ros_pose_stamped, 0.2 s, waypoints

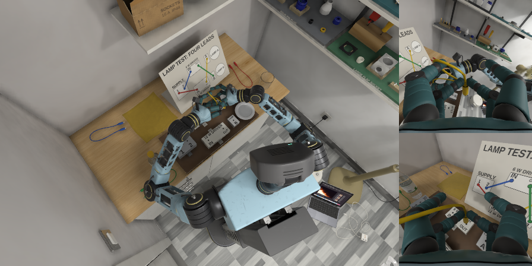R 545 -51 232, 51 76 -41, 82 -57 -3, 66, tips 19 -41 131, 19 41 131, -19 9 127, -19 -9 127. L 444 -14 397, 36 -91 -21, -83 -41 37, 66, tips 19 42 131, 19 -41 131, -19 -9 126, -19 8 126. Base. Camera 44 251 1260, 32 -15 -94, -41 -91 0
right_pose: {position: {x: 0.5449, y: -0.0513, z: 0.2324}, orientation: {x: -0.748, y: -0.382, z: -0.474, w: 0.263}}
right_gripper: {position: 0.0662}
right_thumb: {thumb_x: 0.0186, thumb_y: -0.0413, thumb_z: 0.1312}
right_index: {index_x: 0.0186, index_y: 0.0411, index_z: 0.1312}
right_middle: {middle_x: -0.0186, middle_y: 0.0089, middle_z: 0.1269}
right_ring: {ring_x: -0.0186, ring_y: -0.0085, ring_z: 0.1274}
left_pose: {position: {x: 0.4440, y: -0.0135, z: 0.3965}, orientation: {x: 0.716, y: -0.305, z: 0.441, w: 0.447}}
left_gripper: {position: 0.0664}
left_thumb: {thumb_x: 0.0186, thumb_y: 0.0417, thumb_z: 0.1309}
left_index: {index_x: 0.0186, index_y: -0.0409, index_z: 0.1314}
left_middle: {middle_x: -0.0186, middle_y: -0.0085, middle_z: 0.1262}
left_ring: {ring_x: -0.0186, ring_y: 0.0085, ring_z: 0.1263}
base: {forward: 0.0000, left: 0.0000, turn_left: 0.000}

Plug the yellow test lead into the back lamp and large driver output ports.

right_pose: {position: {x: 0.5549, y: -0.0714, z: 0.2150}, orientation: {x: -0.732, y: -0.396, z: -0.480, w: 0.278}}
right_gripper: {position: 0.0661}
right_thumb: {thumb_x: 0.0186, thumb_y: -0.0415, thumb_z: 0.1312}
right_index: {index_x: 0.0186, index_y: 0.0414, index_z: 0.1312}
right_middle: {middle_x: -0.0186, middle_y: -0.0046, middle_z: 0.1192}
right_ring: {ring_x: -0.0186, ring_y: 0.0058, ring_z: 0.1196}
left_pose: {position: {x: 0.4393, y: -0.0244, z: 0.3392}, orientation: {x: 0.669, y: -0.309, z: 0.517, w: 0.436}}
left_gripper: {position: 0.0665}
left_thumb: {thumb_x: 0.0186, thumb_y: 0.0418, thumb_z: 0.1310}
left_index: {index_x: 0.0186, index_y: -0.0407, index_z: 0.1310}
left_middle: {middle_x: -0.0186, middle_y: 0.0042, middle_z: 0.1191}
left_ring: {ring_x: -0.0186, ring_y: -0.0043, ring_z: 0.1191}
base: {forward: 0.0000, left: 0.0001, turn_left: 0.000}
